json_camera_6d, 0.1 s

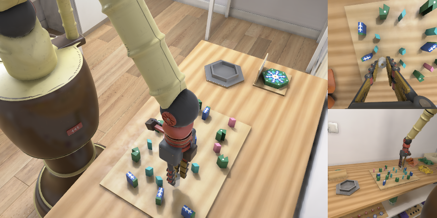R 33 186 770, 0 68 73, 58 -60 56, 24. Camera 773, 1 -68 -74
{"arm": {"position": [0.033, 0.186, 0.770], "rotation": [-0.815, -0.421, 0.397, 0.579, -0.596, 0.556], "gripper": 0.024}}

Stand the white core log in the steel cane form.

{"arm": {"position": [0.051, 0.132, 0.777], "rotation": [-0.866, -0.369, 0.338, 0.501, -0.638, 0.585], "gripper": 0.000}}
